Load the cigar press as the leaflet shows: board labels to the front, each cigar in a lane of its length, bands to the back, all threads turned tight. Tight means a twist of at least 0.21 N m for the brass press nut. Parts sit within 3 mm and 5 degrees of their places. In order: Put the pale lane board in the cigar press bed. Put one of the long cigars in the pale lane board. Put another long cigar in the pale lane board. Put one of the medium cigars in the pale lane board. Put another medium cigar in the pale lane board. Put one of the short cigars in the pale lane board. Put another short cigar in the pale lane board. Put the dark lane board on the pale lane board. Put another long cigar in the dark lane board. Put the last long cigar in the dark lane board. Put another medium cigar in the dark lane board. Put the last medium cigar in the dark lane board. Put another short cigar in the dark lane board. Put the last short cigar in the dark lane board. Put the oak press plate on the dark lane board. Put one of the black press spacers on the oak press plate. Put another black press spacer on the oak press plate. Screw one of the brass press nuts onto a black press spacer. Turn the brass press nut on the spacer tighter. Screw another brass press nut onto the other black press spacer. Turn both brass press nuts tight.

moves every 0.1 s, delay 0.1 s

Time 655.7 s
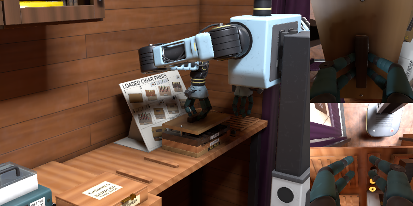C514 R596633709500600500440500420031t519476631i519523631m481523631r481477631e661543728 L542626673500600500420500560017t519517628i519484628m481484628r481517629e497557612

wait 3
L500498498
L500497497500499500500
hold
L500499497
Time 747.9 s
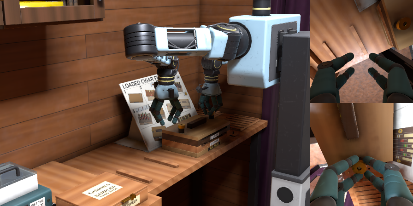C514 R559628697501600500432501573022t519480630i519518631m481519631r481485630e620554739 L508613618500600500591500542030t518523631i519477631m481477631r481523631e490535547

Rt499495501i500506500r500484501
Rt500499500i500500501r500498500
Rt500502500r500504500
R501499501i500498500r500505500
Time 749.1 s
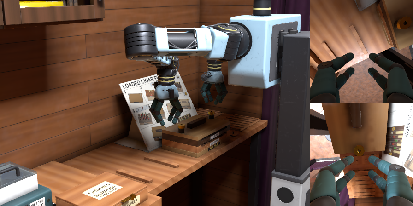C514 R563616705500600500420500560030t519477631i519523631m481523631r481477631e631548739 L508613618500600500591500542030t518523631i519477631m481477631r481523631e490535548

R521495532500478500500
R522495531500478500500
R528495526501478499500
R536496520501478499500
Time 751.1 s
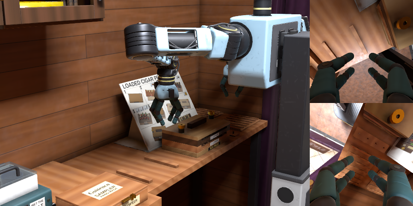C514 R585613721500600500401500513030t519477631i519523631m481523631r481477631e659541730 L508613618500600500591500542030t518523631i519477631m481477631r481523631e490535548

hold
hold
hold
hold
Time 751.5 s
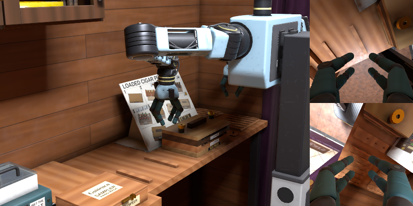C514 R585613721500600500401500513030t519477631i519523631m481523631r481477631e659541730 L508613618500600500591500542030t518523631i519477631m481477631r481523631e490535548

done
